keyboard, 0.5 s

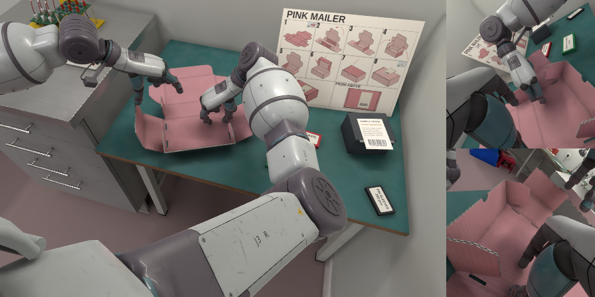R -21 715 623, -2 99 10, -99 0 -13, 17, tips 22 32 152, 23 84 154, 9 54 85. L -188 590 613, 10 99 14, -96 13 -24, 75, tips 22 9 153, 22 -118 155, 9 -54 93. Base. Camera 740, 0 82 58, 100 0 0

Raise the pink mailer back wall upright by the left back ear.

R> a18 r8 s22 i7 e1 j2 x1 thumb 0 1 1 index 0 -1 1 middle 0 0 8 L> a8 f7 w32 k4 j2 x10 thumb -1 -3 1 index -1 11 0
